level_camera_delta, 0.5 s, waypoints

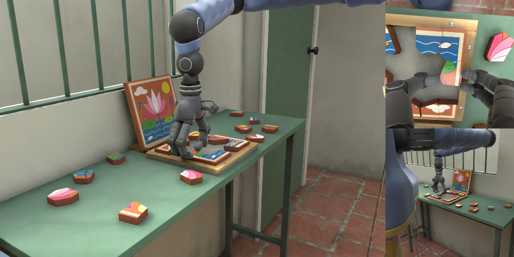R -10 358 952, 0 100 0, -56 0 -83, 41, tips 0 -31 160, 15 32 161, -15 32 161. Base. Camera 1189, -1 28 96, 100 2 0

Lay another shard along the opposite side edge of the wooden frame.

R501498500500500500502t500498500i500502500m500502500 B500500500
